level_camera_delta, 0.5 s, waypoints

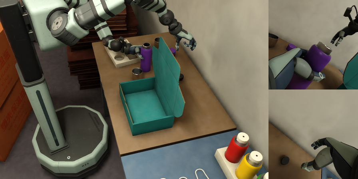R 259 723 1023, 7 99 -7, 100 -7 4, 59, tips 12 4 105, 20 76 106, 5 76 105, -8 34 55. L 81 828 1095, 54 8 -84, -84 1 -54, 57, tips 13 -4 105, 18 -74 105, 3 -75 105, -10 -75 102. Base. Camera 1673, 1 71 71, 100 -1 0

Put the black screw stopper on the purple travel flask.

R511612496511561506501t500499500i500500500m500500501r499500500 L500500500500500500475t501472496i500517498m500511498r500508499 B500500500
